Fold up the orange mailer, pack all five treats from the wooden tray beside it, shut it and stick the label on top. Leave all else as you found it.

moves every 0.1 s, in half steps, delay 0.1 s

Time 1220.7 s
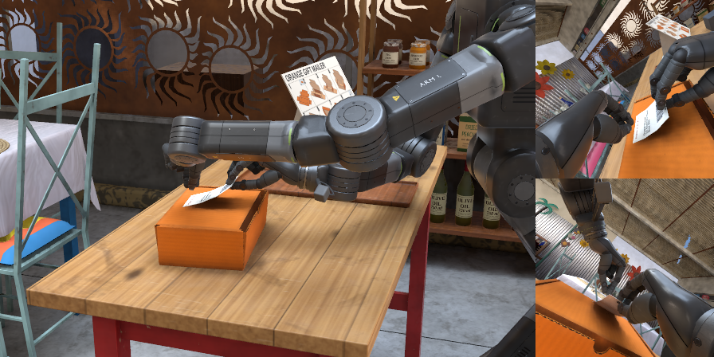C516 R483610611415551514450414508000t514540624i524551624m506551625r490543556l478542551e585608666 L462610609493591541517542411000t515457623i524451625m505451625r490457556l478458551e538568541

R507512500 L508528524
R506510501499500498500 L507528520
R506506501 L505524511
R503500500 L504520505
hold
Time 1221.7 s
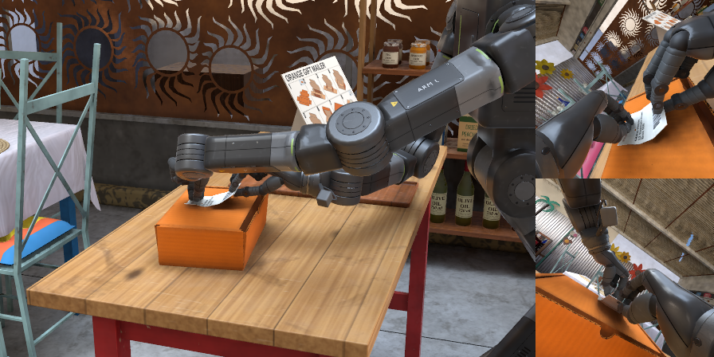C516 R484613611416553514448415509000t514540624i524551624m506551625r490543556l478542551e585608666 L463617614493591542517542411000t515456623i524450625m505451625r490457556l478458551e538570545

Rt499500500i500499500m500499500
Rt500499500i500501500m500501500
Rt500498500i500502500m500502500
Rt500498500i500503500m500503500
Rt500497500i500503500m500503500
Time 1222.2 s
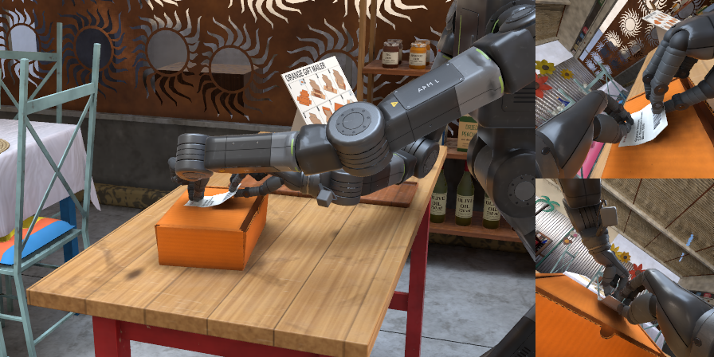C516 R484613611416553514448415509000t514538624i524552624m506553625r490543556l478542551e585608666 L463617614492591542517542411000t515456623i524450625m505451625r490457556l478458551e538570545

Rt500492500i500508500m500509500r500498503l500499503
Rt501491500i500508501r500497504
Rt501492500r500498507l501498506
Rt501494500l500499503
Ri500501500r500500504l500500503
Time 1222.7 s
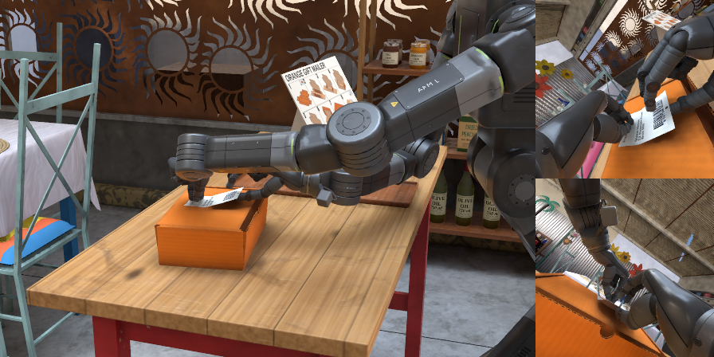C516 R484613611416553514448415509019t515528624i524561625m506562625r490540562l479540556e585608666 L463617614492591542517542411000t515456623i524450625m505451625r490457556l478458551e538570545

Rt501499500l500500502
Rr500500502
Rt500502501
R506498501l500500501
R507498500t500503500
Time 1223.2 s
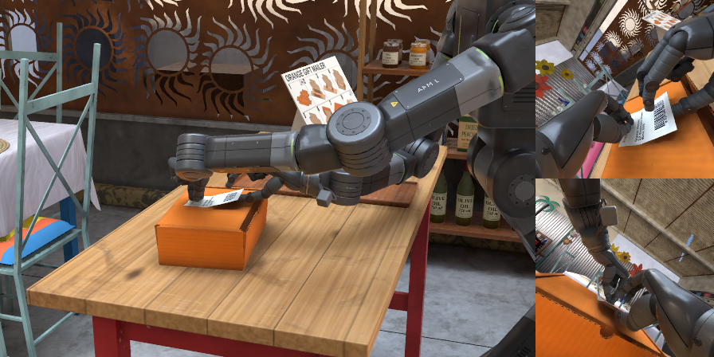C516 R484613611416553514448415509021t515527625i524562625m506562625r490540565l478540558e586608666 L463617614492591542517542411000t515455623i524450625m505451625r490457556l478458551e538570545

R507500500e498500504
R507500500t500502500l501499501
R510498500
R510498500t500502500
R510498500
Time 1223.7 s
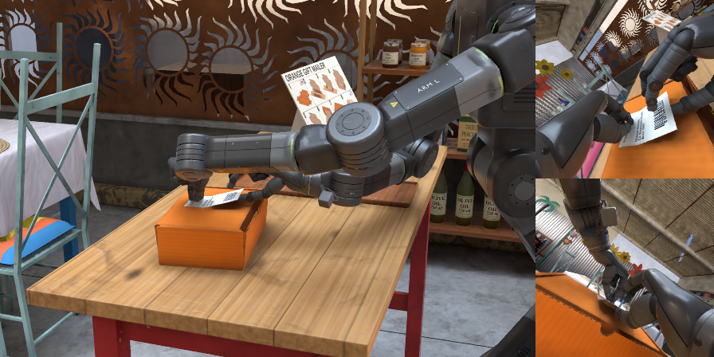C516 R485613611416553514448415509018t515529625i524562625m506562625r490540566l479539560e586609666 L463617614493591542517542411000t515455623i524450625m505451625r490457556l478458551e538570545

R510498500
R510498500
R507500500t500501500
R507500500
R507500500
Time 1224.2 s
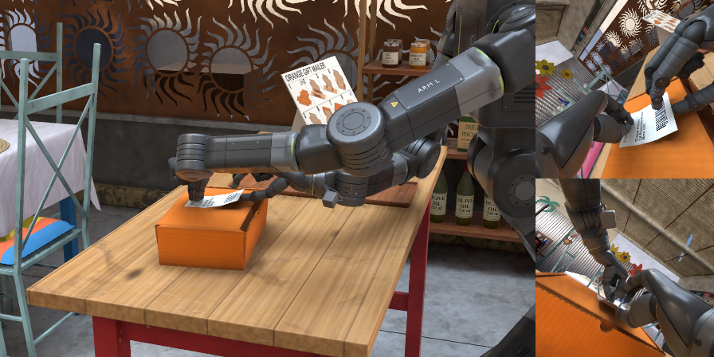C516 R487613610416553514448415509016t515531625i524562625m506562625r490540566l479539560e587609667 L464617614492591542517542411000t515455623i524450625m505451625r490457556l478458551e538570545

R507498500
R506498501
R507498503
R507500503
R508500501
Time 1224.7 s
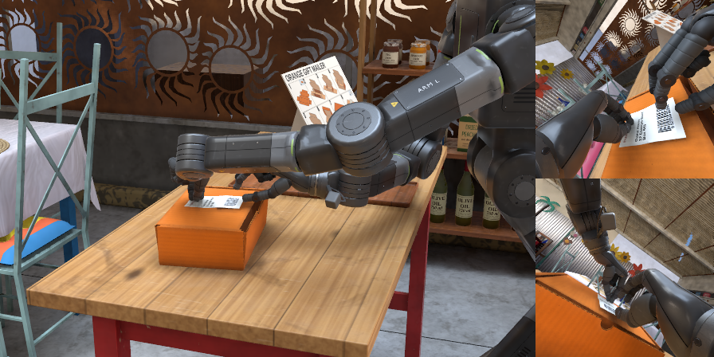C516 R489613610416553514448415509016t515531625i524562625m506562625r490540566l479539560e588609667 L463617614492591542517542411000t515455623i524450625m505451625r490457556l478458551e538570545

R507498500
R512498499
R516498498
R523498498
R526498498
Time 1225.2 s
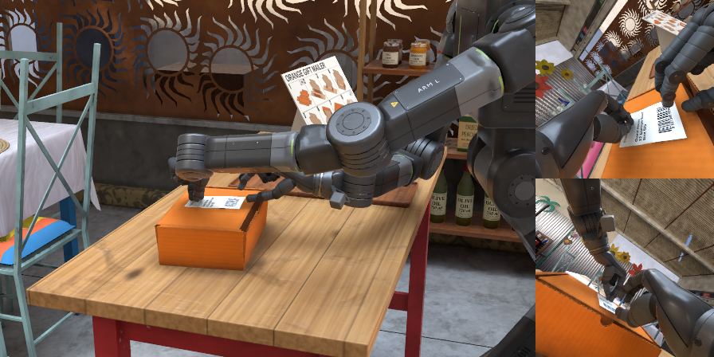C516 R491613610416553514448415509016t515531625i524562625m506562625r490540566l479539560e590610667 L464617614492591542517542411000t515455623i524450625m505451625r490457556l478458551e538570545

R522498499
R512498499
hold
hold
hold
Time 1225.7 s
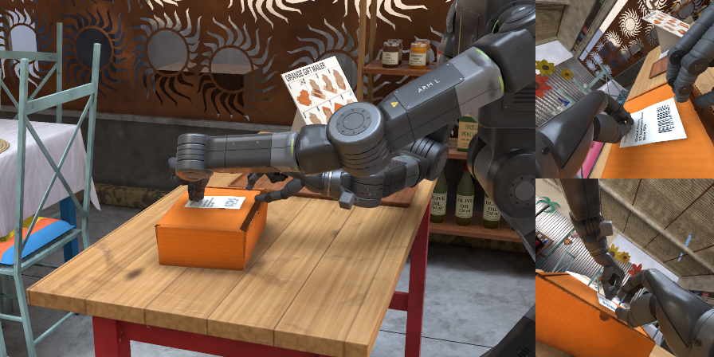C516 R495613609416553514448415509016t515531625i524562625m506562625r490540566l479539560e592611667 L464618614492591542517542411000t515455623i524450625m505451625r490457556l478458551e538570545

hold
hold
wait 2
R500500500
hold
hold
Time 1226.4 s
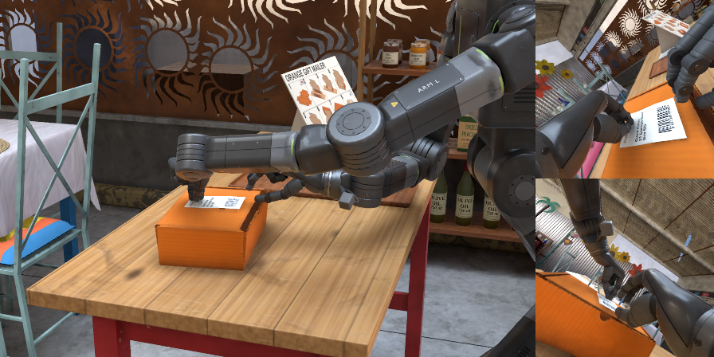C516 R494614609416553514448415509016t515531625i524562625m506562625r490540566l479539560e592611667 L464618614492591542517542411000t515455623i524450625m505451625r490457556l478458551e538570545

hold
R522486514 L507498500e502496489
R543476525 L513492498e502498476
R556470533 L518486497
R555470534 L520484498
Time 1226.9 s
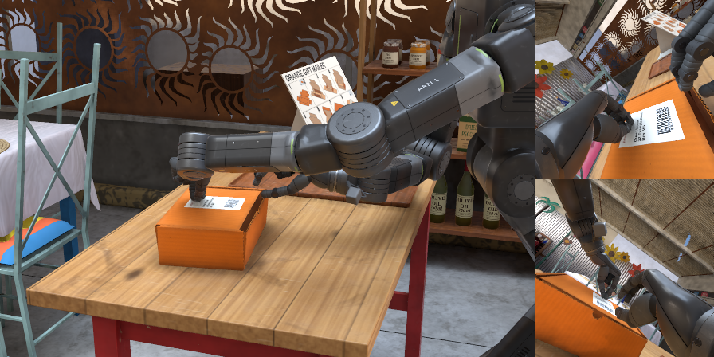C516 R501610612416553514448415509016t515531625i524562625m506562625r490540566l479539560e597612671 L465617613493591541517542411000t515456623i524450625m505451625r490457556l478458551e539570541

R551470542e530502545 L526486496
R544472550 L529494496
R537474555 L529500496
R531478549 L529504496
R520484535 L523512498
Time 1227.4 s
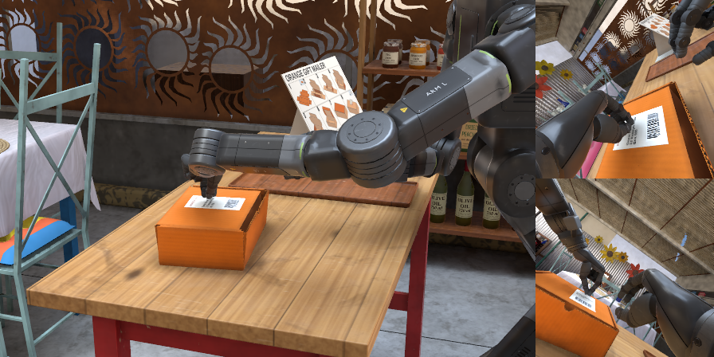C516 R511604624416553514448415509016t515531625i524562625m506562625r490540566l479539560e604612683 L472616612493591541517542411000t515456623i524450625m505451625r490457556l478458551e543573533

R510492517 L514516499
R504496505 L507514500
L504504499
L513492498
L526480498
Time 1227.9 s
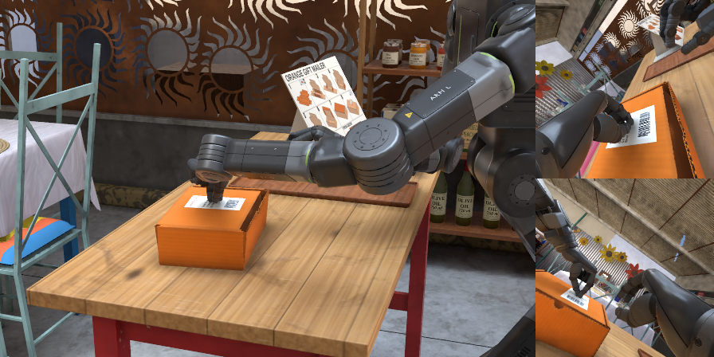C516 R512603626416553514448415509016t515531625i524562625m506562625r490540566l479539560e606611685 L474618612493591541517542411000t515455623i524450625m505451625r490457556l478458551e544574531

L540480493
L547492493
L538512495
L523522498
L509518499
